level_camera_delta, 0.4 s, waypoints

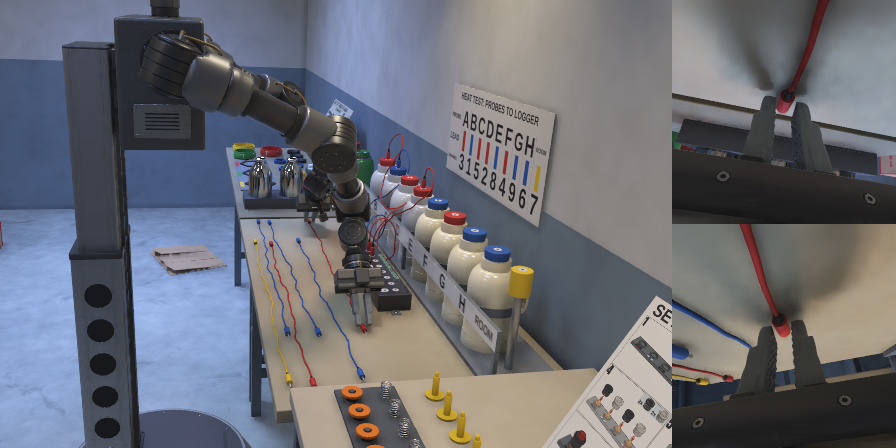R 96 677 1378, 14 75 -64, 98 0 21, 15. L -58 678 2150, -13 76 64, -98 0 -20, 16. Base. Camera 1460, 1 31 95, 100 -5 0

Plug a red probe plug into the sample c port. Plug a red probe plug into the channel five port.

R499506499500500500500 L500505500500500500500 B500500500
